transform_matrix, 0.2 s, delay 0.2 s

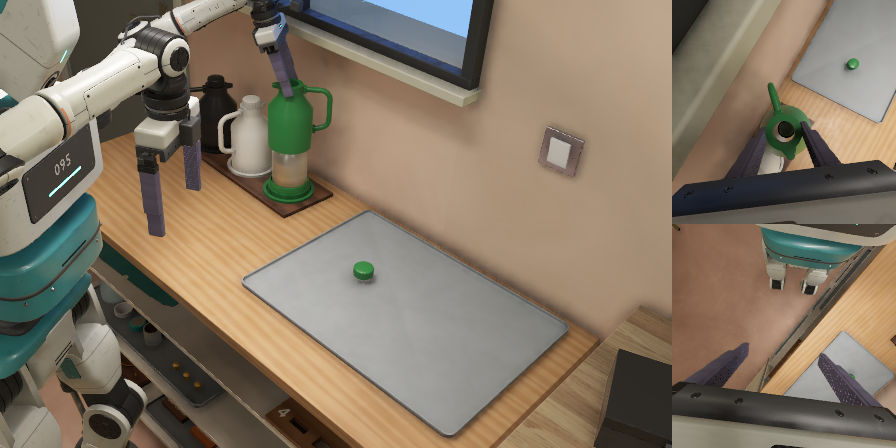R 371 -33 434, 0 0 -100, 0 100 0, 128. L 338 693 322, 33 4 -94, 12 -99 -1, 61. Base. Camera 837 -930 1107, -18 80 -58, 97 25 5
right matrix: -1.000 0.000 0.000 0.371 0.000 1.000 0.001 -0.033 0.000 0.001 -1.000 0.434; gripper: 0.128
left matrix: 0.937 0.118 0.328 0.338 0.110 -0.993 0.044 0.693 0.330 -0.005 -0.944 0.322; gripper: 0.061
base: 0.000 0.000 0.000

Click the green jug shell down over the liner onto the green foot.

left matrix: 0.937 0.118 0.328 0.337 0.110 -0.993 0.042 0.693 0.331 -0.003 -0.944 0.254; gripper: 0.051
